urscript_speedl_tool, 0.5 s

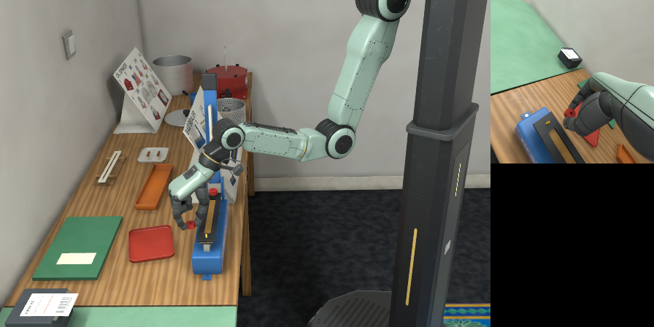R -179 808 1220, -3 100 -2, -92 -3 -39, 9, tips 19 36 148, 21 75 150, 8 54 76, -14 51 67. Base. Camera 941, -2 46 89, 100 4 0

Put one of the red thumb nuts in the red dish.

speedl(in_tool([-0.145, 0.144, 0.107, 0.00, -0.01, 0.25]), a=5)
rq_move(255)
set_thumb([0.000, 0.000, 0.000])
set_index([0.000, 0.000, 0.000])
set_middle([0.000, 0.000, 0.000])
set_ring([0.000, 0.000, 0.000])
set_base([0.000, 0.000, 0.000])
